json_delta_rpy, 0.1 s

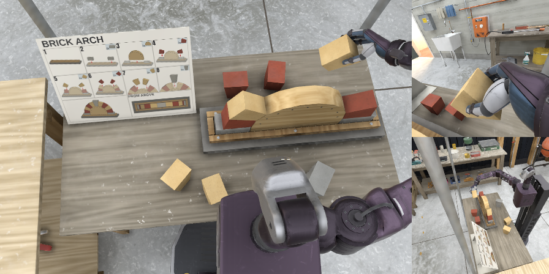R 550 -259 1015, -5 75 -66, 99 11 4, 49, tips 12 8 105, 17 69 105, 3 69 105, -11 69 102, -23 75 92. Base. Camera 6 105 1873, 32 1 -95, 2 -100 0

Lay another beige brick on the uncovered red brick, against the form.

{"arm": {"position": {"x": -15.9, "y": -15.1, "z": -3.4}, "rotation": {"roll": 3.1, "pitch": 0.7, "yaw": 0.2}, "grip": 0.42}}
